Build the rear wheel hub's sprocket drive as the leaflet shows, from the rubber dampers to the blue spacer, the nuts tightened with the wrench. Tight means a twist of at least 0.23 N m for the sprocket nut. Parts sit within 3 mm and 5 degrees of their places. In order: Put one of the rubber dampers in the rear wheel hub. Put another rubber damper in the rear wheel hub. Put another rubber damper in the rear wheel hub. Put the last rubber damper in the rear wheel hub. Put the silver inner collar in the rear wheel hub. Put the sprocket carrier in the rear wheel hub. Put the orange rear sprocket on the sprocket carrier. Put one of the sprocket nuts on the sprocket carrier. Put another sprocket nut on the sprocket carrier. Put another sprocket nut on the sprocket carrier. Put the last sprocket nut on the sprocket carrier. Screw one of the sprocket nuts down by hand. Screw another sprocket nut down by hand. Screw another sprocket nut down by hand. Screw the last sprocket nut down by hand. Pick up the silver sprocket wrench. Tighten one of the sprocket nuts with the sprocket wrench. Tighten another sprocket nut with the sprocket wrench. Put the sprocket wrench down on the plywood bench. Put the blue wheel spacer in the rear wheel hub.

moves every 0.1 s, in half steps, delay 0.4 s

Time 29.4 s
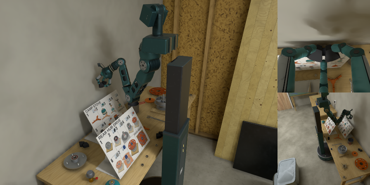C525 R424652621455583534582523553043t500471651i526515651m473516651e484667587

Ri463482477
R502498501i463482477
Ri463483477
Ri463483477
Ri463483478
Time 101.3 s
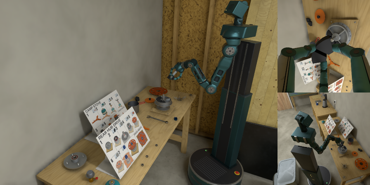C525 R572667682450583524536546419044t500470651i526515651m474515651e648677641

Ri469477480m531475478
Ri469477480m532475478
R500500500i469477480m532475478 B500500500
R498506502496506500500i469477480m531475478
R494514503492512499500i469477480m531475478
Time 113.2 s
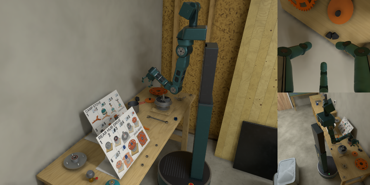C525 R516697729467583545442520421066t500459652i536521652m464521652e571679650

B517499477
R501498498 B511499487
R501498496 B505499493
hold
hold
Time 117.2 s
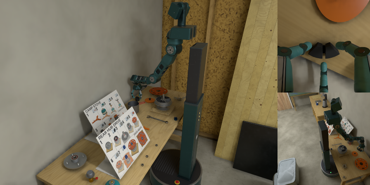C525 R491743737500600500456500410066t500459652i536521652m464521652e531666680

Rt500502500i498499500m502499500
Rt500508500i493496500m507496500
Rt500511500i490494500m510494500
Rt500505500i496498500m504498500
Rt500509497i488493496m512493496
Rt500519492i474485487m525485487
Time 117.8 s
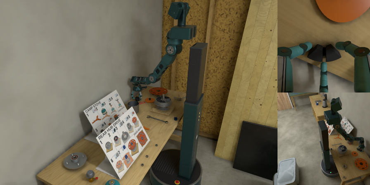C525 R491745737500600500456500410061t500461652i534520652m466519652e531666681

Rt500531485i462478475m538478475
Rt500531484i461478473m539477473
Rt500530485i462478475
Rm538478474
hold
hold
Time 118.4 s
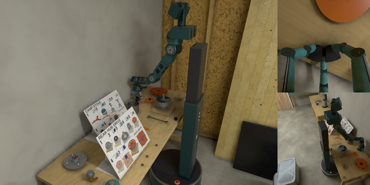C525 R491745737500600500456500410044t500471651i526515651m473515651e531666681

R500486500
R500468500
R502452497503500502500
R504442495506500505500
R507432490513502513500
R513424487521502519500
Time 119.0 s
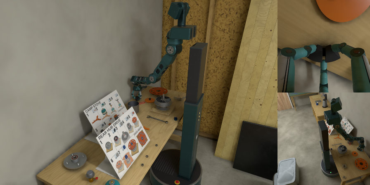C525 R491742737500600500456500410043t500471650i526515651m473515651e532667680

R517426485524502521500
R516432482526500522500
R515434481525500524500
R516434482525502524500
R517428481524500521500
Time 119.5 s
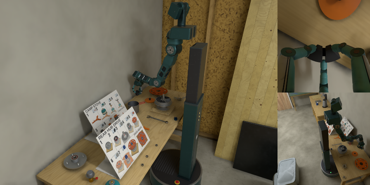C525 R493723735487598515454508411043t500471650i526515651m473515651e544675669

R519420475524500521500
R521414473521500519500
R522412474516498512500
R521418476504498501500
R523430477492500491500
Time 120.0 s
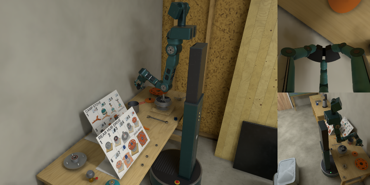C525 R497703730467587538451518415043t500471650i526515651m473515651e558679657

R519446479493498492500
R513460483498498499500
R509478489
hold
Ri463480475
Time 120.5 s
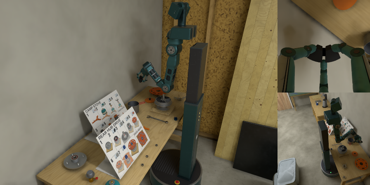C525 R503682723465585540452521415043t500471650i526515651m473515651e557679657

Ri463480475
R499500502i463480475
Ri462480476
R497498500500502503500i462480476
R492498501500504510500i462480475
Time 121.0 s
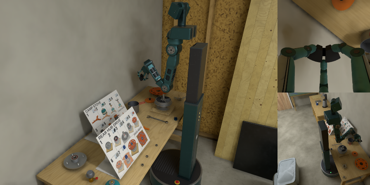C525 R505679722465584540452521415043t500471650i526515651m473515651e557679657

R484496501497504518500i462480475
R479494501495508524500i462480475
R475492503493512532500i462480475
R469490504490514540500i462480476
R468484506489516544500i462480475
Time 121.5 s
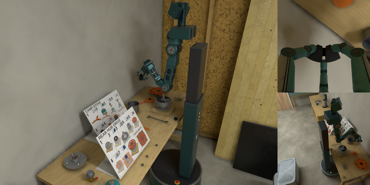C525 R502679722460582540449516416043t500471650i526515651m473515651e557679657

R467480507486520547500i462480475m538477474
R468478509485520549500i462480475
R473476509484522551500i462480475
R479474511482522549500i462480475
R482474514481522548500i462480475
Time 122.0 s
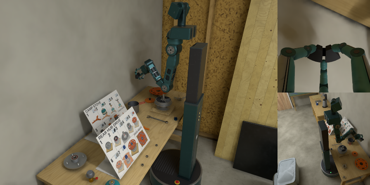C525 R493675723437566541436486424043t500471650i526515651m473515651e557679658

R486474515479524547500i462480475
R491474516478526546500i462480475
R493474515478526546500i462480475
R497476518478526546500i462480475
R501478518475526546500i462481475
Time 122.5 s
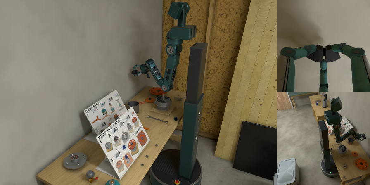C525 R487667727422540547438445444043t500471650i526515651m473515651e558679658

R505482519473526545500i462481475
R510484520473526542500i462481475
R511488519471526541500i462481476
R514490518470526540500i462481476m538477474
R517494518468526539500i462481475m538477474
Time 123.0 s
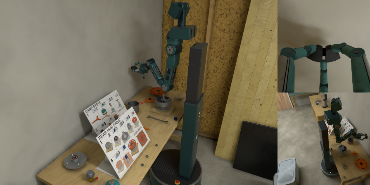C525 R487660732423518561460412475043t500471650i526515651m473515651e558679659

R518496516468528539500i462481475m538477474
R518500516466528537500i462481476m538477474
R519504515466528537500i462481476m538477474
R520508513465526536500i462481476m538477474
R521512509463526535500i462481476m538477474
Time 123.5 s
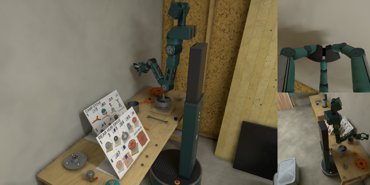C525 R491658738435511575494401509043t500471650i526515651m473515651e559679660

R521514506462526534500i462481476m538477474
R520518503460526532500i462481476m538477474
R520520500459526531500i462481476m538477474
R517522498460526530500i462481476m538477474
R515522494460526530500i462481476m538477474
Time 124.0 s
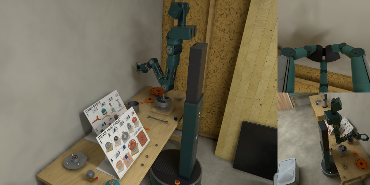C525 R497661741451520585533414539043t500471650i526515651m473515651e560679660

R514524488457524527500i462481476m538477474
R514526485455524526500i462481476m538477474
R512526481455524526500i462481476m538477474
R510524477456524524500i462481476m538477474
R508524473455522523500i462481476m538477474
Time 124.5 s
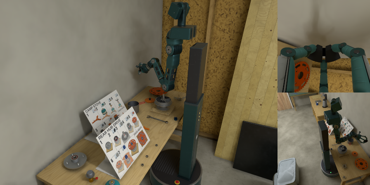C525 R502668739464542583565447555043t500471650i526515651m473515651e560679661

R506522469453520522500i462481476m538477474
R504520465453520522500i462481476m538477474
R501516466455518519500i462481476m538477474
R501512468461516515500i462481476m538477474
R501510473466512512500i462482476m538477474
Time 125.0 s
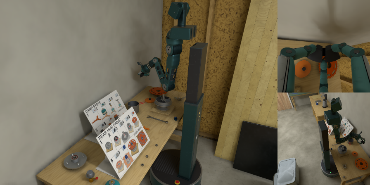C525 R504675732468568566584489552043t500471650i526515651m473515651e561679661

R500506477473510509500i462482476m538477474
R499504482480506507500i462482476m538477474
R500502487489504504500i462482476m538477474
R501500496496502502500i462482476m538477474
Ri462482476m538477474
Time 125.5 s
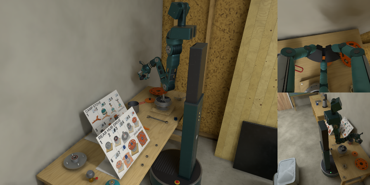C525 R505679723465583544591517539043t500471650i526515651m473515651e562679661

Ri462482476m538477474
Ri462482476m538477474
Ri462482476m538477474 B498500504
Ri462482476m538477474 B491500517
Ri462482476m538477474 B481499534
R502498494500500500500i462482476m538477474 B473499549
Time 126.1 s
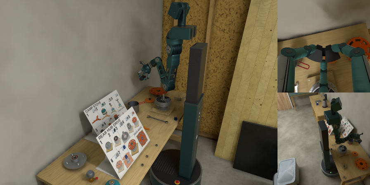C525 R504679722464584540591521536043t500471650i526515651m473515651e562679661

Ri462482476m538477474 B467498558
Ri462482477m538477474 B464498564
Ri462482477m538477474 B465498563
Ri462482477m538477474 B469498556
Ri462482477m538477474 B475499546
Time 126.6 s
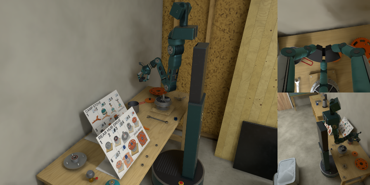C525 R503679708460584536586521546043t500471650i526515651m473515651e569679653

Ri462482477m538477474 B483499530
Ri462482477m538477474 B491500514
R497502502i462482477m538477474 B492500506
Ri462482477m538477474 B482500509
Ri462482477m538477474 B467499518
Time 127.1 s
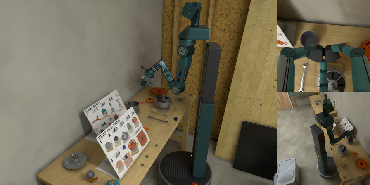C525 R507679683453584527574521563043t500471650i526515651m473515651e581679644

Ri462482477m538477474 B455499524
Ri462482477m538477474 B446499528
Ri462482477m538477474 B442498530
Ri462482477m538477474 B441498532
Ri462482477m538477474 B446498528
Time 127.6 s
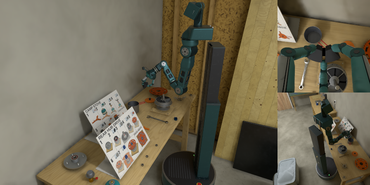C525 R514680677453585524571521567043t500471650i526515651m473515651e594679641

Ri462482477m538477474 B453499524
Ri462483477m538477474 B464499518
Ri462483477m538477474 B477500512
Ri462483477m538477474
Ri462483477m538477474
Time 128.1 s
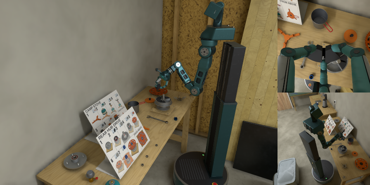C525 R542679662449584519563521575043t500471650i526515651m473515651e623679636

Ri462483477m538477474
Ri462483477m538477474
Ri462483477m538477474
Ri462483477m538477474
Ri462483477m538477474
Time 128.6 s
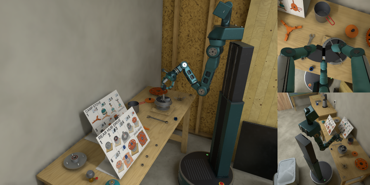C525 R549679660449584517561521576043t500471650i526515651m473515651e629679636

Ri462483477m538477474
Ri462483477m538477474
Ri462483477m538477474
R503502503t499529486i462483477m538477474
R515508511499506498500i462483477m538477474
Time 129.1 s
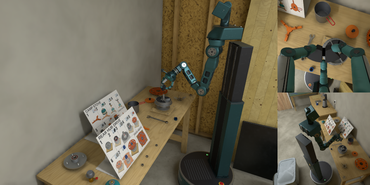C525 R549679660449584517561521577043t500471650i526515651m473515651e629679636

R526522520497510499500t499529486i462483478m538477474
R530544526500514506500t499529486i462483478m538477474
R538562528502518510500t499529486i462483478m538477474
R559564521497518499500t499529486i462483477m538477474
R569554515490518482500i462483477m538477474
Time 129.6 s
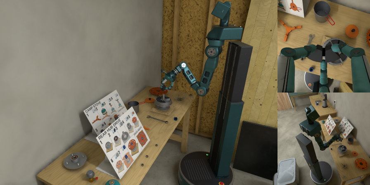C525 R551681661450585518563521575043t500471650i526515651m473515651e631680634

R554538514487516473500i462483477m538477474
R529524518484512468500i462483477m538477474
R504508524482508466500i462483477m538477474
R487500525482506466500i462483477m538477474
R478504526482504466500i462483477m538477474
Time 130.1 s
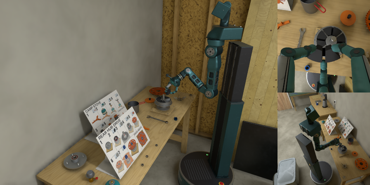C525 R565696667457588522575521563043t500471650i526515651m473515651e643680625

R475518523482502468500i462483477m538477474
R476544521485502474500i462483478m538477474
R480566515488502481500i462483478m538477474
R488562507494500490500i462483478m538477474
R497542503t499528486i462483477m538477474
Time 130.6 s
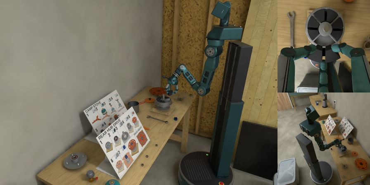C525 R565699673487599508583506556043t500471650i526515651m473515651e625678642

R500520500t499528486i462483477m538477474
Rt499528486i462483477m538477474
Rt499528486i462484477m538477473
Rt499528486i462484477m538477473
R500500500t499528486i462484477m538477473
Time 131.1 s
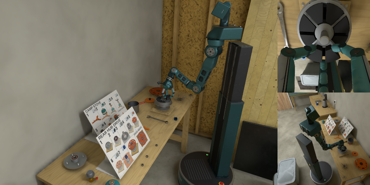C525 R562713676500600500583500555043t500471650i526515651m473515651e622677644

R500502500500504500500t499528486i462484478m538477474
R502504499500506500500t499528486i462484478m538477474
R502506499t499528486i462484477m538477473
R501506502t499528486i462484477m538477473
R501508502t499528486i462484477m538477473
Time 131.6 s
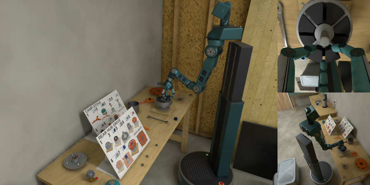C525 R562713676500600500584500555043t500471650i526515651m473515651e623677643

R500510500t499528486i462484478m538477474
R500510500t499528486i462484478m538477474
R500508500t499528486i462484477m538477473
R500508500t499528486i462484477m538477473
R500508500t499528486i462484477m538477473
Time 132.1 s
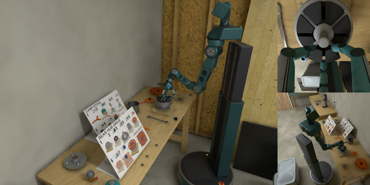C525 R562715676500600500585500553043t500471650i526515651m473515651e624678643

R500508500t499528486i462484477m538477473
R500508500t499528486i462484477m538477473
Rt499528486i462484477m538477473
Rt499528486i462484477m538477473
Rt499528486i462484478m538477474
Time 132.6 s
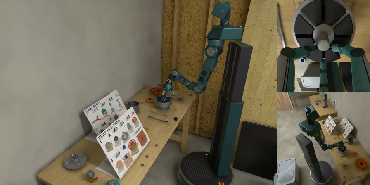C525 R562718676500600500585500553043t500471650i526515651m473515651e624678642

Rt499528486i462484478m538477474
Rt499521491i472487486m529482484
Rt500506498i491496497m509494497
Rt500499500i500500501m500500501
Rt500499500i501500500m499500500
Rt500499500i501501500m499500500
Rt500498500i502501500m499501499
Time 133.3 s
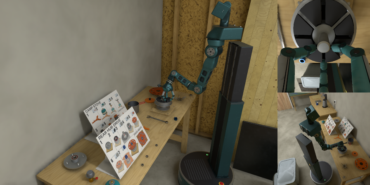C525 R562719676500600500585500553045t500470651i526515651m473516651e624678642

Rt500497500i502501500m499501499
Rt500497500i503502500m499501499
Rt500497500
Rt500497500i503502500
Rt500496500
Rt500496501i503502500
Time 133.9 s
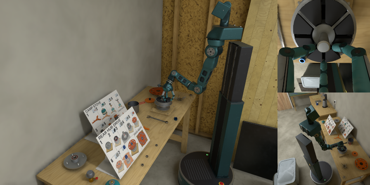C525 R562718676500600500585500553050t500468650i528516651m470518651e624678642

Ri503502501
hold
Ri503502501
hold
Ri503502501
R500500500t500498501
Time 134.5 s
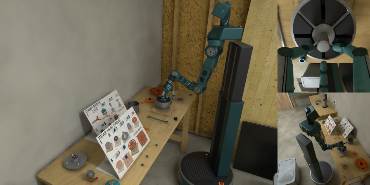C525 R562718676500600500585500553053t500465650i530517651m469518651e624678642

R500490500
R500480500
R498472501t500501501m499500501
R500464500t500501501i499499501m501500501
R502450499t500503501i497498501m502499501
R504438500502504504500t500503501m503498501
R513434505505510511500t500501500i499499500m501500500
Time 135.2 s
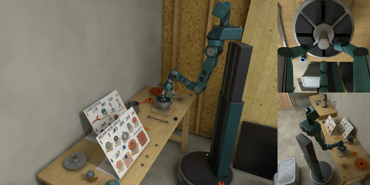C525 R562715676500600500585500553056t500464652i532519652m469518651e623678643

R523444508510516518500t500509498i490494497m510494497
R528476510513520521500t500501500i499499500m501500500
R531508513514524522500t500506498i493496498m507496498
R531528517514526522500t500497501i503502501m496502502
R530538520514524522500
